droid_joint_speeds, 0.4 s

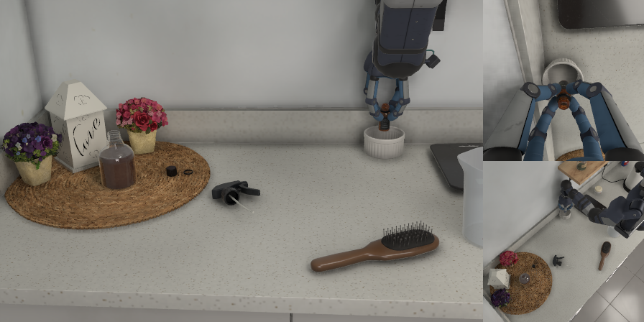R joints 92 39 67 1 -107 -139, -21 -506 95, 1 0 -100, 71 71 0, 19, tips 0 -16 147, 17 0 146, 0 18 146, -17 0 146. Torso joints 595. Base. Camera 129 890 609, 11 -90 -41, -99 -11 -4

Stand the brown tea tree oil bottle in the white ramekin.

[0.01, -0.02, -0.28, -0.06, 0.31, 0.07, 0.97, 0.000, 0.000, 0.000, 0.000, 0.000, 0.000, 0.000, 0.000, 0.000, 0.000, 0.000, 0.000, 0.000, 0.000, 0.000, 0.000]
